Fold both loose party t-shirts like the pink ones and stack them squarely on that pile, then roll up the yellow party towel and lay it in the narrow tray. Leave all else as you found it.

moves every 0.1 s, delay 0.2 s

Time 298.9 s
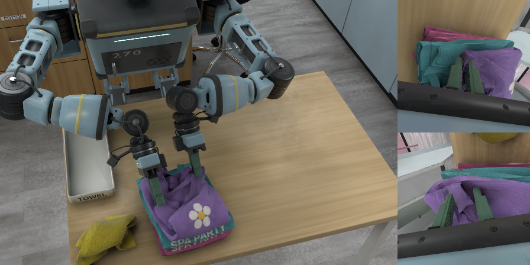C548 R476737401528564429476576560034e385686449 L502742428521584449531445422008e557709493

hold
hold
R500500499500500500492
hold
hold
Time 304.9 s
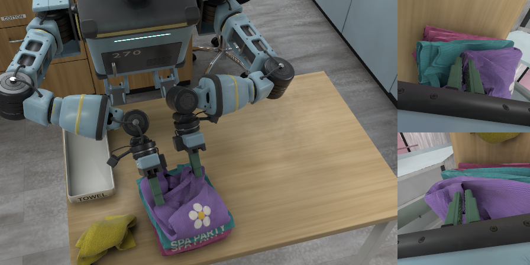C548 R476737401528564429476576560003e385687449 L502742428521584449531445422008e557709493

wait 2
R498497503499500500500
R497494506
R496493509498500499500
R496494510
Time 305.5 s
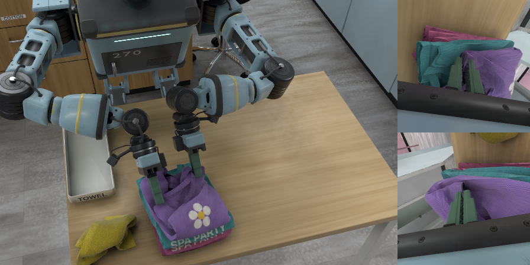C548 R475736402528564428476577559002e385686449 L502742428521584449531445422008e557709493

R495496511499500499500e494495501
R495497512499500500500
R495499513499500500500
R495501514
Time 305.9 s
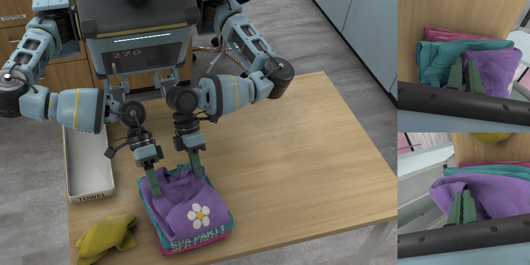C548 R473734407529562427477579558002e382684450 L502742428521584449531445422008e557709493

R494503515
R493505516
R494506516
R495506516
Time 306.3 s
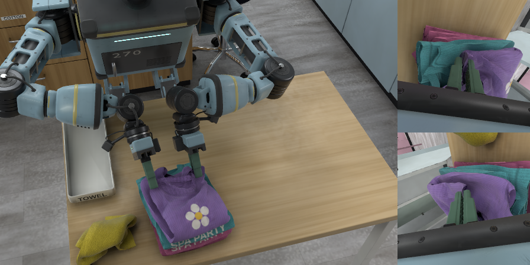C548 R471735413529562427477579557002e380685450 L502742428521584449531445422008e557709493

R495507515
R495507513e497501500
R497504508
hold
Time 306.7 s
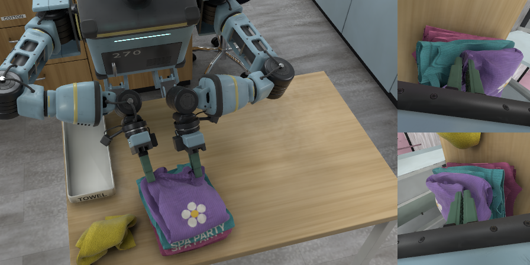C548 R469738420529561427477579557002e378687450 L502742428521584449531445422008e557709493

hold
hold
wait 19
L500500500501500501510
L500501501503501501500
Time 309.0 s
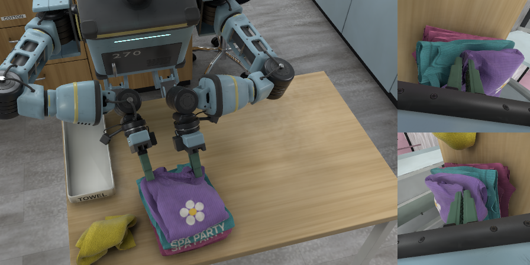C548 R468738421529562427477579557002e378686450 L502742428521584449531445422008e557709493

L500501502504501502500
L499501503505501502500
L498501503505502502510
L498501504505502502500
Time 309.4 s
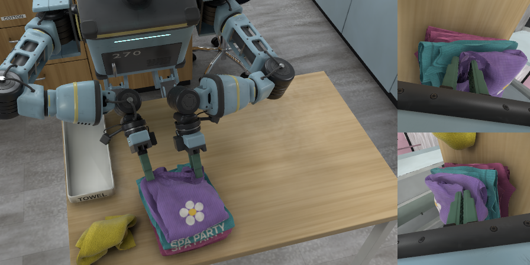C548 R468738421529562427477579557002e378686450 L502742429518586452531449420018e557709493

L498501505505501502500
R500501501 L498501506505502501500
R499501502 L497501508505502501500
R498502504 L495501511505502502500
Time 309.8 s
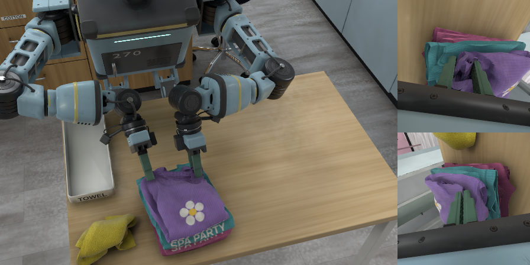C548 R468738421529562427477579557002e378686450 L501743431515590459530456415028e557709493

R497502505 L494502513504502502500
R497502505 L494503514504503501500
R498501504 L495503514504503501500
R498501504 L496502513505502501500
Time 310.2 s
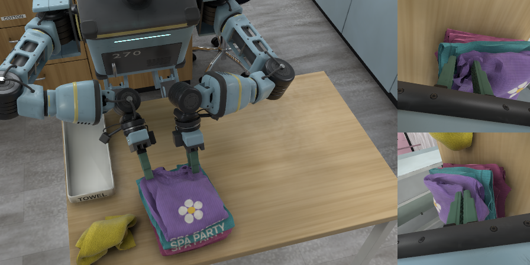C548 R468739423529562427477579557002e378687450 L499743435511593464529463412028e557710493

L497500511504502501504
R499500501 L498495509501504501500
L501489506499505500500
L504481505498506499500
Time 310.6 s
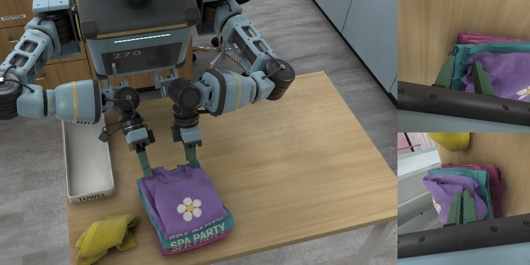C548 R467740424529562427477579557002e377687450 L497743441508595469524468408032e558710494

L505475504497506499504
L506473503497506500500e508485503
L505476502497506500500e508485503
L503486501
